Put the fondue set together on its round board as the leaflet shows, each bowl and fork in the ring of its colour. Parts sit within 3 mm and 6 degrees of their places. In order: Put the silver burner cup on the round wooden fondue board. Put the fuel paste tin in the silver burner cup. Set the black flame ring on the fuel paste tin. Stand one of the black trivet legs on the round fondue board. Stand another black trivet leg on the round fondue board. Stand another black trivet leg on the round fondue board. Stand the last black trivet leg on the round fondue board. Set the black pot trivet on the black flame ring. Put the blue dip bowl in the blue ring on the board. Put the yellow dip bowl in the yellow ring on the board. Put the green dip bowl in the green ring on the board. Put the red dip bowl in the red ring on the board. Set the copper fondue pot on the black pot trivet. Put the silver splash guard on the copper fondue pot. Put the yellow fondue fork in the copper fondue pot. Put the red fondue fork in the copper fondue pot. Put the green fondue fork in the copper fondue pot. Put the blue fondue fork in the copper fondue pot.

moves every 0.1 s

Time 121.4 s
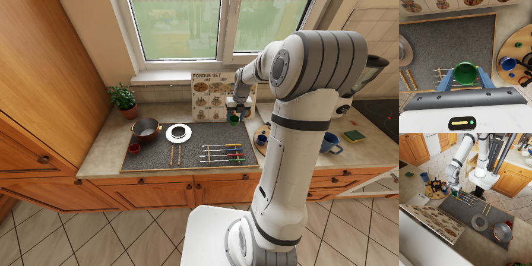C549 R548632386499600499600501504057e545528306

R554500516
R554500516
R554500516
R554500516
R554499516
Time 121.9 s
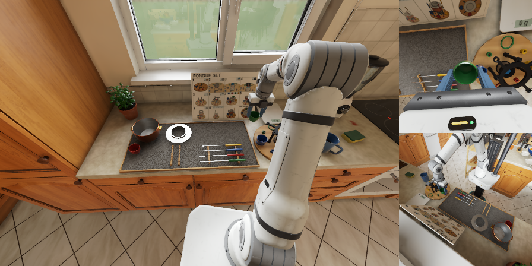C549 R576632394499600499600501504057e557534314

R554499516
R554500516
R554500516
R553502516
R546514514
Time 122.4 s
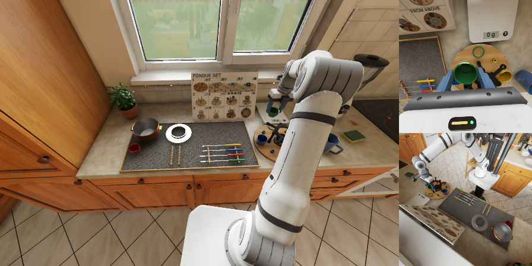C549 R604632403499600499600501504057e571544323

R537527511
R522534506
R511535503
R503534501
R500533500
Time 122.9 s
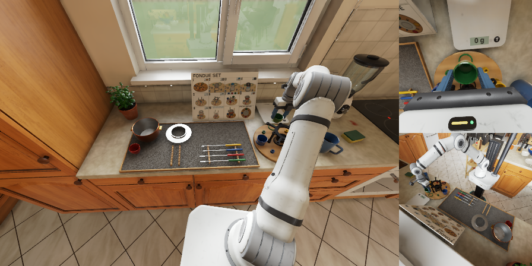C549 R616649406499600499600501504057e578555330

R499526500
R499518499
R500508499
R500503499
hold
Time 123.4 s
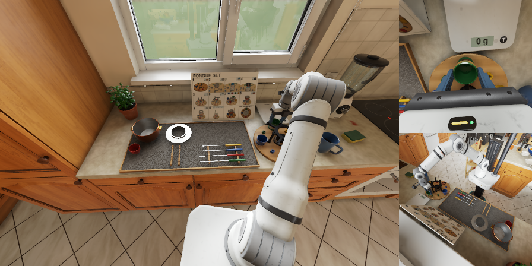C549 R615657406499600500600501504057e579558331

hold
hold
R500504501
R500509501
R500511501
R500508500
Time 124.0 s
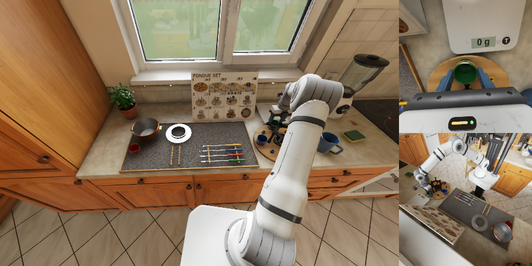C549 R615661406499600499600501504057e580560332

R500506500
R500505500
hold
R500502500
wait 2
R500501500500500500512
